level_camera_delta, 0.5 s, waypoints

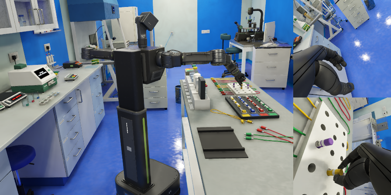R 698 562 1836, 36 91 -23, 53 0 85, 3, tips 13 27 104, 13 50 105, 6 37 60, -8 34 53, -18 33 48. L -285 480 2263, -1 100 0, 10 0 -99, 36, tips 13 -15 105, 20 -64 105, 6 -64 105, -8 -34 55, -18 -33 50. Base. Camera 614, -2 32 95, 100 6 0

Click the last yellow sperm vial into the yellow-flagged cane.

R495449483506506503497t500507498i501494498m500500496r500500497l500501497 L500500500500500500500t500500500m500499500r500500500l500500500 B500500500
